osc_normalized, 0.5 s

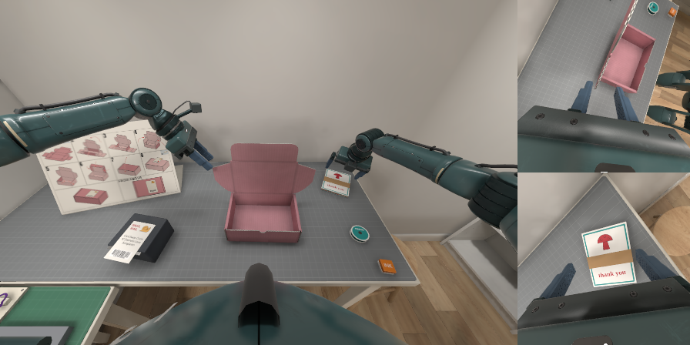R 649 -346 930, 38 -3 -93, -42 -90 -14, 110. L 526 155 1077, 5 -54 -84, -98 -17 5, 40. Base. Head 0 42. Camera 112 0 1404, 74 0 -67, 0 -100 0

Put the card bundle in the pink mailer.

[0.000, 0.000, 0.000, 0.000, 0.000, 0.000, -1.00, 0.065, 0.078, -0.152, -0.027, -0.012, -0.273, 0.27, 0.000, 0.000, 0.000, 0.000, 0.000]
